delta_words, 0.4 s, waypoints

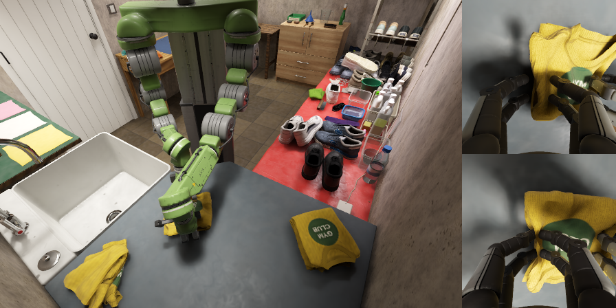R -196 739 521, 3 99 -14, 21 -15 -97, 0, tips 19 -10 144, 18 6 143, -18 7 143, -18 -9 144. L -178 730 390, -5 97 25, -21 -25 95, 33, tips 19 25 147, 18 -25 147, -18 -24 147, -18 25 147. Base. Camera 1621, -3 69 72, 100 5 0

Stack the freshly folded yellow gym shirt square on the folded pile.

R down 1t500521488i500471481m500470481r500533479 L right 2 up 2 near 6 tipaway 1 open 14t500508500i500492500m500491500r500508500 B500500500
